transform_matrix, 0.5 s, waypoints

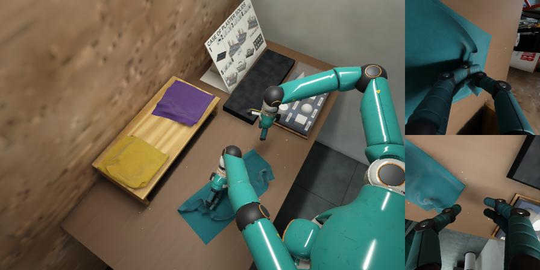R 433 -353 131, 1 1 -100, 36 -93 -1, 41, tips 0 -29 145, 12 28 146, -12 28 146. L 467 11 45, -2 71 -71, 6 71 70, 0, tips 0 0 143, 12 7 142, -12 -6 148. Base. Camera 285 267 1121, 31 -41 -86, -83 -55 -4
right matrix: 0.933 0.359 0.008 0.433 0.359 -0.933 0.011 -0.353 0.012 -0.007 -1.000 0.131; gripper: 0.041; thumb: 0.000 -0.029 0.145; index: 0.012 0.028 0.146; middle: -0.012 0.028 0.146
left matrix: -0.998 0.060 -0.016 0.467 0.031 0.708 0.705 0.011 0.053 0.704 -0.709 0.045; gripper: 0.000; thumb: 0.000 0.000 0.143; index: 0.012 0.007 0.142; middle: -0.012 -0.006 0.148
base: 0.000 0.000 0.000

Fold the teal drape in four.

right matrix: 0.933 0.359 0.008 0.433 0.359 -0.933 0.011 -0.354 0.012 -0.007 -1.000 0.131; index: 0.012 0.029 0.147; middle: -0.012 0.029 0.146
left matrix: -0.998 0.059 -0.012 0.468 0.033 0.708 0.705 0.009 0.051 0.703 -0.709 0.044; thumb: 0.000 -0.020 0.130; index: 0.012 0.016 0.137; middle: -0.012 0.018 0.135
